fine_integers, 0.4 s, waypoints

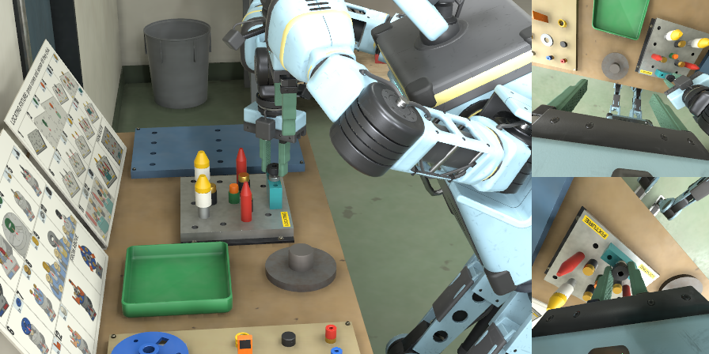R 397 -43 78, 0 0 -100, -81 59 0, 27. L 400 162 281, 0 0 -100, 0 -100 0, 110. Base. Camera 541 1476 855, -7 -88 -46, -100 8 0
39697,-4251,7756,14284,-27965,66,2685,40017,16216,28118,31415,27,12,11000,0,0,0

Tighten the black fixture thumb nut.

39842,-4142,7651,1041,-31463,15,0,40060,16292,28074,31408,28,8,11000,-4,15,-1
